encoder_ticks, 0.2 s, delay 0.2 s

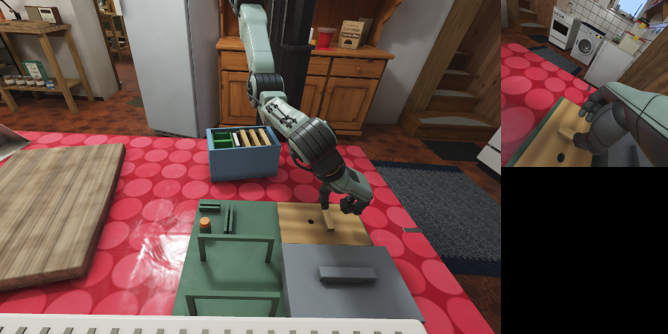R joints -71 51 49 39 -98 -69, 166 661 102, -9 -13 -99, -87 50 1, 34, tips 20 29 148, 30 83 150, 8 83 150, -14 48 80. Torso joints 564. Base. Camera 600 904 539, -43 -67 -60, -86 50 5
1240,2630,2610,2491,928,1259,34,20,29,148,30,83,150,8,83,150,-14,48,80,564,0,0,2048

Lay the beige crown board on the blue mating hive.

1241,2621,2582,2488,955,1236,35,20,29,148,30,83,150,9,83,150,-14,48,80,565,0,0,2048
